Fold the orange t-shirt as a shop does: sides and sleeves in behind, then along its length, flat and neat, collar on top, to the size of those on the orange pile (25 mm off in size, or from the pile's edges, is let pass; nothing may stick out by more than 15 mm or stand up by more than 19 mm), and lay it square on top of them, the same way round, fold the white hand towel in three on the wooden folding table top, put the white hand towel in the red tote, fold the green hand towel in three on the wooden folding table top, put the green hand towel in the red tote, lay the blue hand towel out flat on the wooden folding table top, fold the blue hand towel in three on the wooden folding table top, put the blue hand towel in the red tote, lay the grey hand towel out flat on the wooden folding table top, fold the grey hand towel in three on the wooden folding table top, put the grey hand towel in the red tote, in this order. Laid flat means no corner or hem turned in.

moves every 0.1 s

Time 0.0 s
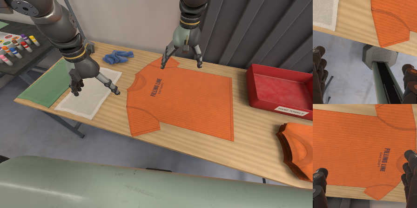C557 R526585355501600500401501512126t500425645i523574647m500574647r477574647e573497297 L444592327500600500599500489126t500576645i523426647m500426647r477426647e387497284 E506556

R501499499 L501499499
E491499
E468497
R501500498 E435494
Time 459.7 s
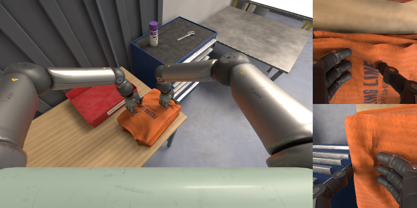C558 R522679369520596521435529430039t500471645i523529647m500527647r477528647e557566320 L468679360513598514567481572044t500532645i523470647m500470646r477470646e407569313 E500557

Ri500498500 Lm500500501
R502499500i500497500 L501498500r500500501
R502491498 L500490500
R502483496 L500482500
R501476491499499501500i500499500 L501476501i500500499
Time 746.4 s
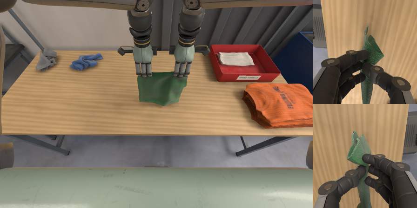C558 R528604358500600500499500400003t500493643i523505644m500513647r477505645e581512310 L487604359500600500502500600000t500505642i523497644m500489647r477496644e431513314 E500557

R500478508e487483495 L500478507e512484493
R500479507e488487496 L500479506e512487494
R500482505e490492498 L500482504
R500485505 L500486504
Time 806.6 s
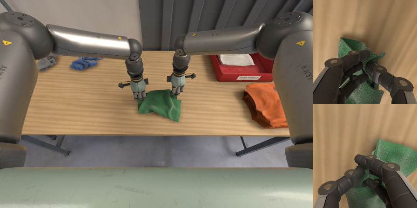C558 R529649367500600500520500402004t500491644i523493643m500513646r477502646e574541320 L477649359500600500485500599004t500511644i523499645m500490646r477501645e424541320 E500557

R501472496500503500500 L500472498500502501500
R501468496500504500500 L501468500500503500500
R501467496499504500500 L501468500500503500500e502479497
R501467496499503500500 L500467500
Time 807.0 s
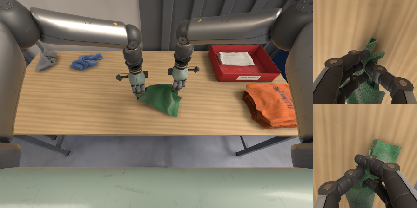C558 R529635366500600500515500401004t500491644i523493643m500513646r477502646e577534318 L477635359500600500489500599004t500511644i523499645m500490646r477501645e423533319 E500557

R500467496500503500500 L500467499500502500500
R500467495500503500500 L500467498500502500500
R500467493500503500500i500501500e500481495 L500468497500502500500
R500468491500503500500 L500468496500502501500
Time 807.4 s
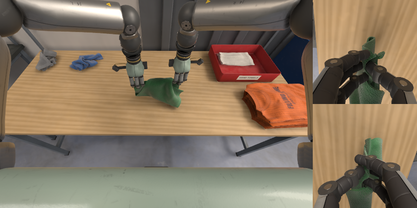C558 R529621364500600500511500401004t500491644i523493643m500513646r477502646e580525316 L477621359500600500492500600004t500511644i523499645m500490646r477501645e421524316 E500557

R501468489500503499500 L500468494500503501500
R501468488499503500500m500492498e502481493 L500468492500503500500
R500468488500503500500e500475490 L500469492e501477491
R500469487500503500500e500476490 L500470492500502500500e504473489
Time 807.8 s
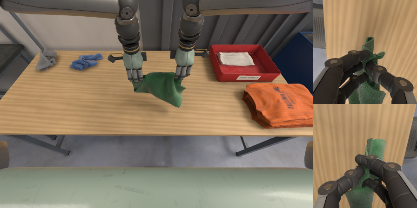C558 R529608359500600500506500400004t500491644i523494643m500513646r477501646e582516311 L477608356500600501495499600004t500511644i523500645m500490646r477501645e420515313 E500557

R500469487500503500500e499476489 L499469491500503500500e503477490
R501468487499503500500e499475487 L500468491e501482491
R501469487499503500500e499479488 L500469492499502500500e503480489
R500469487500503500500e500480488 L499469492499503500500e505475486
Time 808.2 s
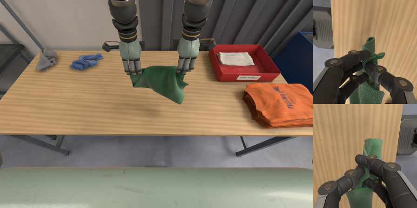C558 R529594354500600500502500400004t500491644i523494643m500513646r477501646e583505306 L477594353500600500499500600004t500511644i523500645m500490646r477501645e420505308 E500557

R500469488500502500500e497477486 L499469492
R500467489500502500500e497478485 L500468492500502500500
R500468489e497482487 L500468491e505481486
R500468490e494479484 L500468492e507477483
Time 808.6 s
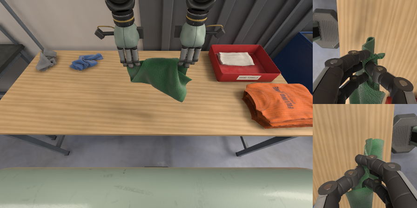C558 R529581350500600500499500400004t500491644i523494643m500513647r477501646e583496299 L477580350500600500502500600003t500511644i523500645m500490646r477501645e421496301 E500557

R500468491e492478483 L500468492e507479484
R500469491 L500469491
R500471492 L499472492e507484486
R500475493e492486488 L499476494e509483485
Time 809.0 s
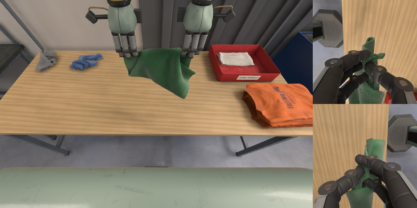C558 R529568347500600500499500400004t500491644i523494643m500513647r477502646e581487292 L477568347500600500502500600003t500511644i523500645m500490646r477501645e422487294 E500557

R500479494e490484486 L500479494
R500488496e492490492 L500488495
hold
R500500500 L499500500500500501500
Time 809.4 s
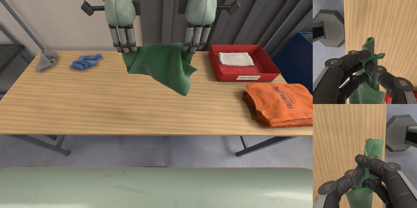C558 R529564346500600500499500400004t500491644i523494643m500513647r477502646e579483288 L477564346500600500502500600003t500511644i523500645m500490646r477501645e424483291 E500557

R500500500 L500500500
hold
hold
hold
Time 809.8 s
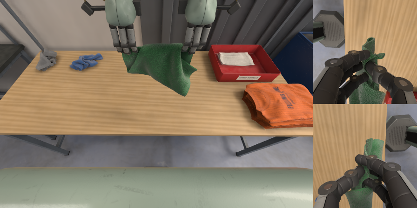C558 R529564345500600500499500400004t500491644i523494643m500513647r477502646e579483288 L477564346499600500502500600003t500511644i523500645m500490646r477501645e424483290 E500557

L499499498
R500499498 L499499498
hold
hold
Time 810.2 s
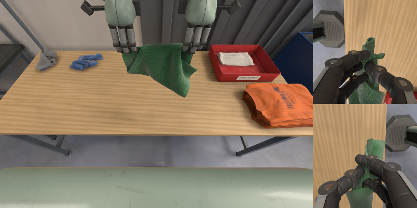C558 R529564345500600500499500400004t500491644i523494643m500513647r477502646e579483288 L477564346499600500502500600003t500511644i523500645m500490646r477501645e424483290 E500557

hold
hold
hold
hold
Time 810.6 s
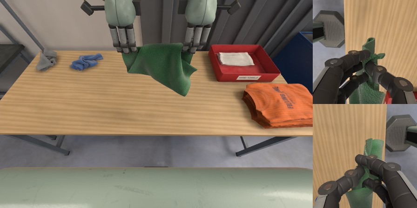C558 R529564345500600500499500400004t500491644i523494643m500513647r477502646e579483288 L477564346499600500502500600003t500511644i523500645m500490646r477501645e424483290 E500557

hold
hold
hold
R501552519500501500500 L500552519
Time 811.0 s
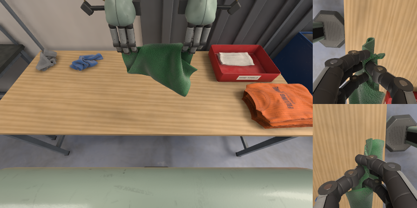C558 R529566347500600501499501400004t500491644i523494643m500513647r477501646e579483288 L477566347500600501502499600003t500511644i523500645m500490646r477501645e424483291 E500557

R501588532 L500588532500500499500
R501521511e498510510 L500522512e500511510
R500440482e500469469 L499441483e498469470
R500478484e501492492 L499478484e499492492
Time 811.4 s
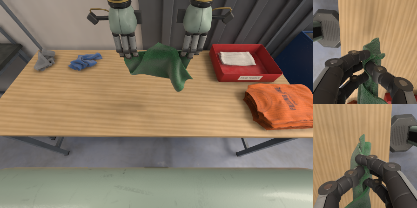C558 R529569347500600500498500400004t500491644i523494643m500513647r477502646e580486288 L477569348501600500502500600003t500511644i523500645m500490646r477501645e424487290 E500557

R500553505e496531531 L500553505e505532531
R500520507e495511512 L500520508e505511512
R500439490e497470470 L499439491e502469470
R500430477 L499430476
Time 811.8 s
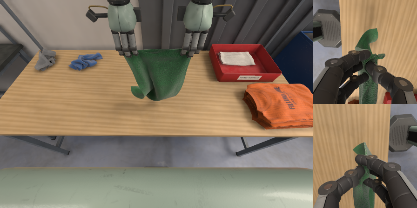C558 R529570348500600499498499400004t500491644i523494643m500513647r477502646e579485288 L477570349500600499502501600003t500511644i523500645m500490646r477502645e424486290 E500557

R499468477 L500468476
hold
hold
hold
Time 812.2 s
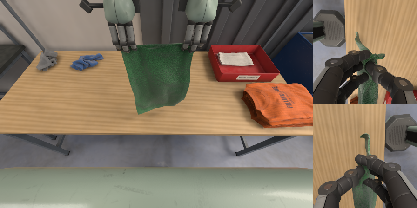C558 R529562346500600500498500400004t500491644i523494643m500513647r477502646e579483288 L477562347500600500502500600003t500511644i523500645m500490646r477502645e424483291 E500557

hold
hold
hold
R500497494 L500497494
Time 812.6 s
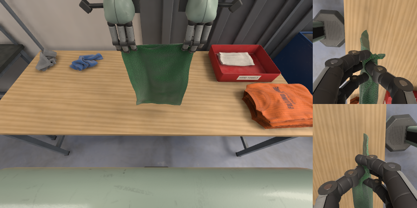C558 R529562345500600500499500400004t500491644i523494643m500513647r477502646e579482287 L477562346500600500502500600003t500511644i523500645m500490646r477502645e424483290 E500557

R501498496 L500498496
R501499498 L499499498
R500499499
hold
